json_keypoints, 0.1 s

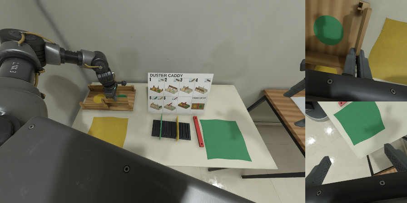R 461 -345 440, 0 0 -100, 100 -1 0, 110. L 461 418 136, 0 0 -100, -95 -32 0, 5. Head 20 55. Camera 118 25 752, 54 20 -82, 34 -94 0
{"right": {"points": [461.4, -344.9, 560.0, 396.1, -344.5, 440.2, 526.1, -345.2, 439.8]}, "left": {"points": [460.6, 417.4, 256.1, 448.9, 413.8, 136.1, 472.3, 421.7, 136.1]}, "head": [0.350, 0.958]}

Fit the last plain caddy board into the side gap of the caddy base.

{"right": {"points": [461.3, -344.7, 560.1, 395.9, -344.3, 440.3, 525.9, -344.9, 439.9]}, "left": {"points": [460.4, 418.5, 255.9, 451.0, 415.5, 135.9, 469.9, 421.9, 135.9]}}
